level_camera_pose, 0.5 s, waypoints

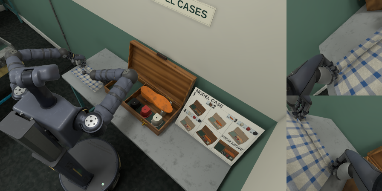R -305 1103 930, 0 100 0, 30 0 95, 0, tips 14 40 125, 20 49 125, 4 49 125, -12 47 122, -28 49 109. L -507 1105 1111, 1 100 0, -73 0 -68, 0, tips 13 -40 124, 23 -50 125, 4 -51 125, -13 -47 122, -27 -49 109. Base. Camera 1122, 0 81 59, 100 0 0
R424776482500600500530500595000t500500500i500500500m500500500r500500500l500500500 L373776528501600500427500432000t500500500i500500500m500500500r500500500l500500500 B500500500

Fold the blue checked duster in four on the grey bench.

R424776483500600501531499595037t501481499i501526499m500523500r499522500l499523500 L374777528500600500427500432038t501520500i498476500m500479501r500474500l499477501 B500500501
